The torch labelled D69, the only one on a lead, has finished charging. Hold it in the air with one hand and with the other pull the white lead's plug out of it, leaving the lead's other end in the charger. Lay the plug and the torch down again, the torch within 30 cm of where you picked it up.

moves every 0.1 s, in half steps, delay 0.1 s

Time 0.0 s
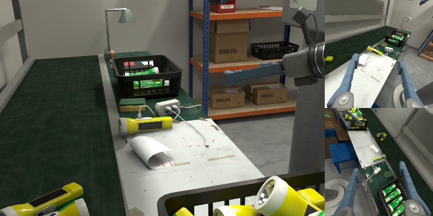C521 R536515567459560431411457514124e563520683 L545556445436533570575504566124e665549425

hold
R495510492499504497500 L493500506498500499500
R487528478500512494500 L484500513495502496500
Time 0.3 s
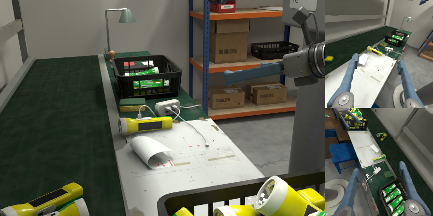C521 R536515567459560431411457515124e563520683 L545556445436533570575504566124e665549425

R477554459498522489500 L469500525490502492500
R467578441497530486500 L457500535485504488500
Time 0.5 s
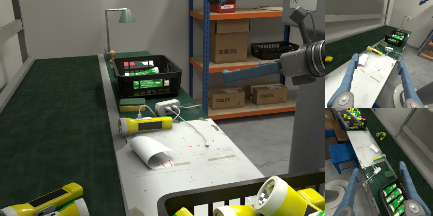C521 R534518565458561433411459519124e561521680 L543556446437535569575504566124e663548424

R461594428496536483500 L447500544482504485500
R457602422496540482460 L444502547478504483460
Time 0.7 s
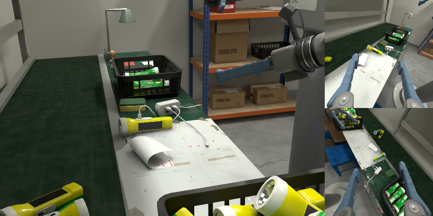C521 R532524561455562436411462525124e559523677 L540556449439539569576504565124e661546423

R455604419496542482460 L443506549478504483460
R456602417496542482460e444490411 L443508549478504483460
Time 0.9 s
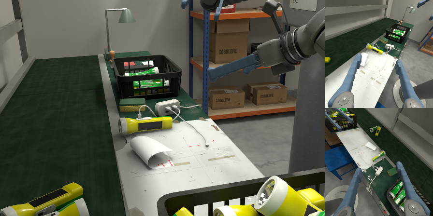C521 R529532554452564440412467535095e555526670 L536556453442546567577504564095e656542419

R454602417496542482471e435422422 L443510549480504484460
R451602420496544482500e431368421 L442510547480504484460
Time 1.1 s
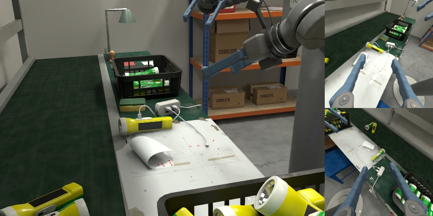C521 R525542546448567446416474548055e548525659 L530557458446554565578504562084e648535415

R449604424496544482500e436362408 L445512546478504483460
R446604427497544480500e445390390 L443514545478504483460
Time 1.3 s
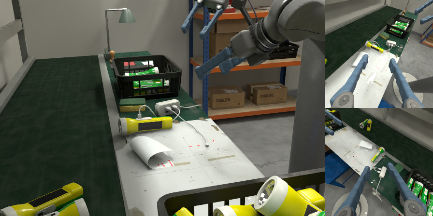C521 R522548541446568451420477555055e545520656 L526558461449558563579504561055e644534414

R444602426497542480500e458434378 L444516547478504483500
R445600424497542480500e468478373 L442518547480504484500
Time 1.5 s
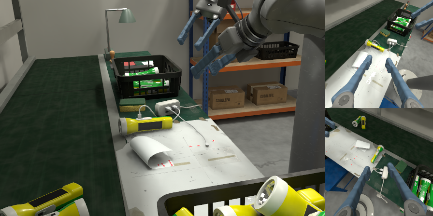C521 R518556535445571456426482565055e540510648 L522559464452564560580504560044e637533414

R444600421497542480500e478500370 L442518547480504484500
R444600421496542482500e486500367 L444520547478504483500
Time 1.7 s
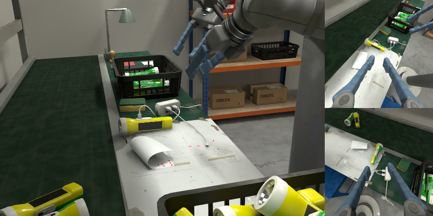C521 R513564529444574462433486573055e537507638 L518561468456570557581503558028e628534416

R442598421496542482500e491492362 L444522547478504483500
R438596419494542481500e501488360 L444524547478504483500
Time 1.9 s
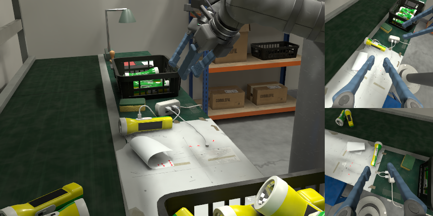C521 R509572522444576468441490580055e536507627 L513562472460575554582503557028e620535418

R437588423494542481500e510502365 L447524544480504486500
R436580425494540481500e516526376 L450524541480504486500
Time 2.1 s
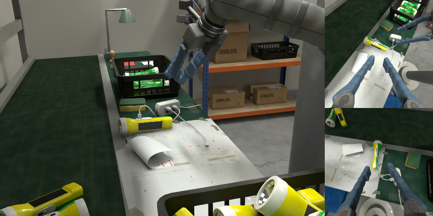C521 R503582515445580475453495588055e536506611 L507565476466580549583502556028e607535422

R443566436496534483500 L457522535483502487500
R453554448496528488500 L465518530485502490500
